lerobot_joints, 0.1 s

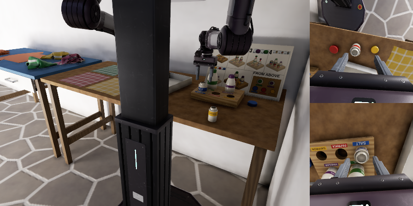R joints 4 -1 -28 84 -10 -88 41, 419 -30 909, 0 -1 -100, 5 100 -1, 60. L joints -49 -6 12 130 -30 -79 19, 201 243 947, 0 0 -100, -5 100 0, 70. Torso joints 946. Base. Camera -606 -332 1232, 79 46 -41, 51 -86 -1
{"right_j1.pos": 3.8, "right_j2.pos": -1.3, "right_j3.pos": -28.0, "right_j4.pos": 84.5, "right_j5.pos": -10.3, "right_j6.pos": -88.5, "right_j7.pos": 41.4, "right_grip.pos": 55, "left_j1.pos": -48.7, "left_j2.pos": -6.3, "left_j3.pos": 12.3, "left_j4.pos": 129.7, "left_j5.pos": -29.7, "left_j6.pos": -79.4, "left_j7.pos": 19.2, "left_grip.pos": 64, "t1.pos": 945.6, "forward.pos": 0.0, "left.pos": 0.0, "turn_left.pos": 0.0}

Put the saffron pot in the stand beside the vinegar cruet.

{"right_j1.pos": 1.7, "right_j2.pos": -0.6, "right_j3.pos": -27.9, "right_j4.pos": 86.9, "right_j5.pos": -10.4, "right_j6.pos": -88.4, "right_j7.pos": 41.4, "right_grip.pos": 51, "left_j1.pos": -48.9, "left_j2.pos": -6.2, "left_j3.pos": 12.2, "left_j4.pos": 129.8, "left_j5.pos": -29.7, "left_j6.pos": -79.3, "left_j7.pos": 19.2, "left_grip.pos": 64, "t1.pos": 945.6, "forward.pos": 0.0, "left.pos": 0.0, "turn_left.pos": 0.0}
